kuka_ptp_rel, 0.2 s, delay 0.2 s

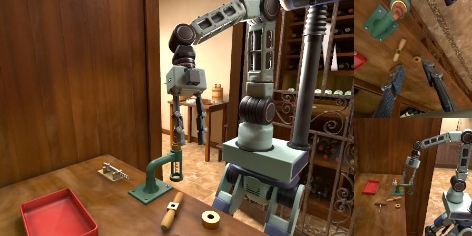R joints 3 -3 -11 119 29 58 -98, 434 12 169, 25 37 -90, -92 38 -10, 47. Torso joints 340. Base. Camera 821 349 338, -69 -69 -23, -71 71 0

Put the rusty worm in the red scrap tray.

PTP_REL {A1 -1.81, A2 -0.58, A3 -2.74, A4 0.54, A5 0.45, A6 0.06, A7 -0.57}
